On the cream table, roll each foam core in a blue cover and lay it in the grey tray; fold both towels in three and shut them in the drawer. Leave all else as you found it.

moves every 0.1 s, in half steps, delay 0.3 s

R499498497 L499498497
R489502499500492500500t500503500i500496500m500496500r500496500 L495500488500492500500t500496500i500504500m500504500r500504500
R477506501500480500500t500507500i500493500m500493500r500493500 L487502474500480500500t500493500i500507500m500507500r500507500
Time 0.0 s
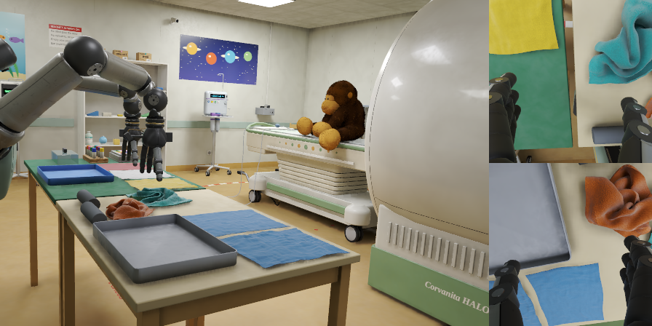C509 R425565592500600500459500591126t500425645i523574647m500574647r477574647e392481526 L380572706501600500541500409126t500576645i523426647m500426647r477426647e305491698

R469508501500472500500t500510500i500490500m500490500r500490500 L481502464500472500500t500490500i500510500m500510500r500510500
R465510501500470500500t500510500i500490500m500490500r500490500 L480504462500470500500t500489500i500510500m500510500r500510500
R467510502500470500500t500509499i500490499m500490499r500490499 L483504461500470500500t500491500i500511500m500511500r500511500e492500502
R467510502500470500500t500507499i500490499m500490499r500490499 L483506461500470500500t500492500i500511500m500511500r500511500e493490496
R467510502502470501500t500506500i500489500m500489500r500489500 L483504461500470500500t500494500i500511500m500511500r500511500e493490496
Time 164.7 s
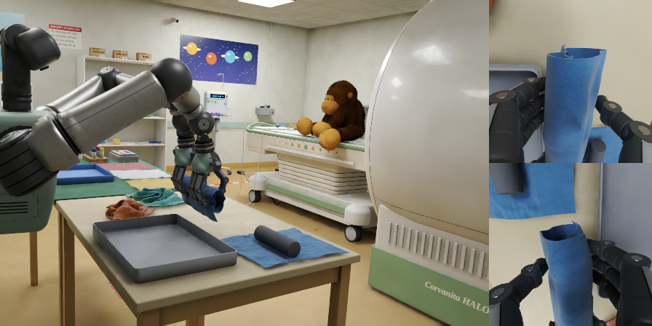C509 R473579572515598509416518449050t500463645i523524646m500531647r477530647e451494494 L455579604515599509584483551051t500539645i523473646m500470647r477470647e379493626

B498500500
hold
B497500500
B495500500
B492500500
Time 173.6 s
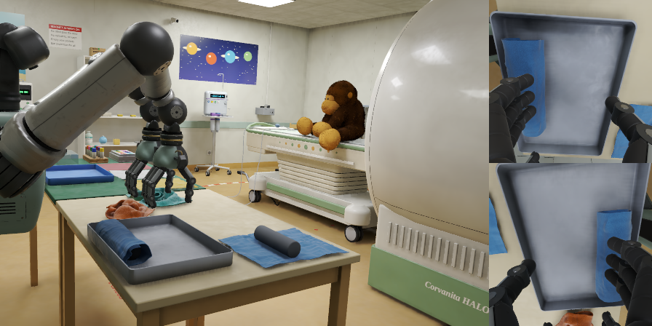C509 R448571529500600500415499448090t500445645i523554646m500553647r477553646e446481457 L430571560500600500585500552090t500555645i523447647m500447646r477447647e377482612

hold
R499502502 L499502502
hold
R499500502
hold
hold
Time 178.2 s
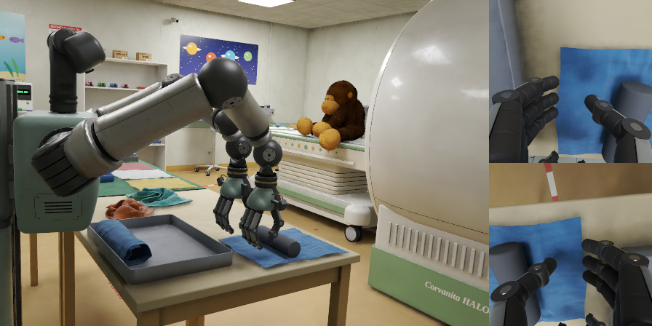C509 R512596523500600500415500448032t500473645i523523646m500523647r477523646e481495460 L493595554500600500586500552032t500527645i523477647m500477646r477477647e438497601

R497498501t500500501 Lt500496499i500502500m500501500r500502500
Ri500501500r500501500 Lt500499500i500499500m500499500r500499500
Lm500499500
hold
hold
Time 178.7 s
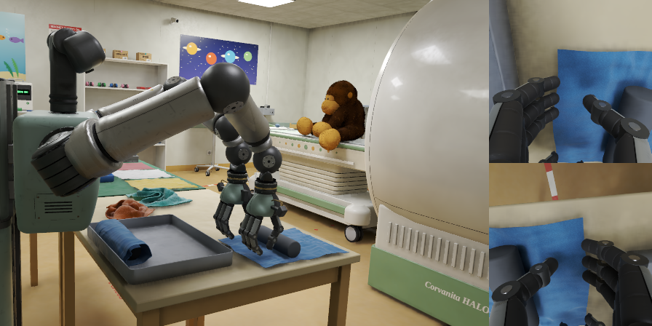C509 R512599524500600500415500448030t500475645i523523646m500523646r477522646e483497461 L493598555500600500586500552028t500524644i523478646m500478646r477479646e440499601

L497498501
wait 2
R501512503 L501510503
R503524504 L503524504
R503528504 L503528504
R503522504 L501524503
R499516502 L499516502
R497512501 L497512501
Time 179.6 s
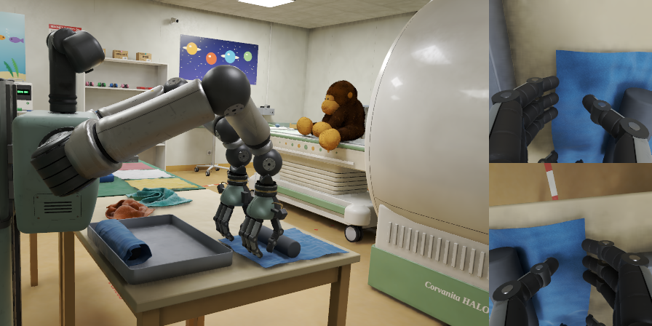C509 R512601524500600500415500448030t500476645i523523647m500523646r477523647e484499462 L494600555500600500586500552030t500525644i523477647m500477646r477477647e440500601

R498508499 L498508499
R498504499 L498506499
hold
hold
hold
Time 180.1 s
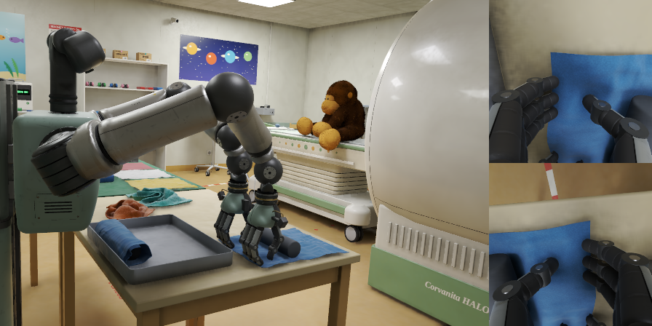C509 R513606524500600500415500448030t500476645i523523647m500523646r477523647e485502463 L494605555500600500586500552030t500525644i523477646m500477646r477477646e442503601

Rt500503500i500497500m500497500r500497500 Lt500498500i500503500m500503500r500503500
Rt500505500i500495500m500496500r500495500 Lt500496500i500504500m500504500r500504500
Rm500496500 Li500504500m500504500r500504500
Rt500505500i500496500m500496500r500495500 Lt500496500i500504500m500504500r500504500
Rt500505500i500496500m500496500r500496500 Lt500496500i500504500m500504500r500504500
Rt500505500i500496500m500496500r500496500 Lt500496500i500504500m500504500r500504500
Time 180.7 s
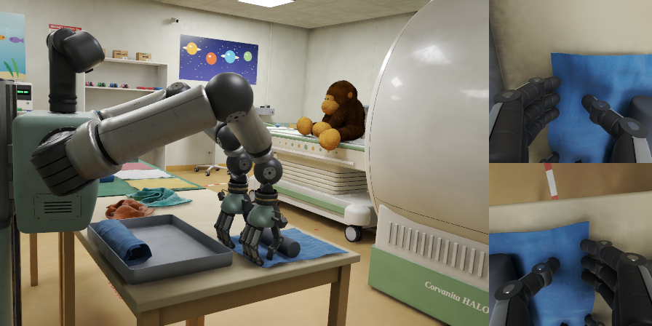C509 R513606524500600500415500448024t500478645i523520646m500520646r477520646e485502463 L494605555500600500586500552025t500523644i523480646m500480646r477480646e442503601

Rt500505500i500496500m500496500r500496500 Lt500496500i500504500m500504500r500504500
Rt500505500i500496500m500496500r500496500 Lt500496500i500504500m500504500r500504500
Rt500505500i500496500m500496500r500496500 Lt500496500i500504500m500504500r500504500
Rt500505500i500496500m500496500r500496500 Lt500496500i500504500m500504500r500504500
Rt500505500i500496500m500496500r500496500 Lt500496500i500504500m500504500r500504500
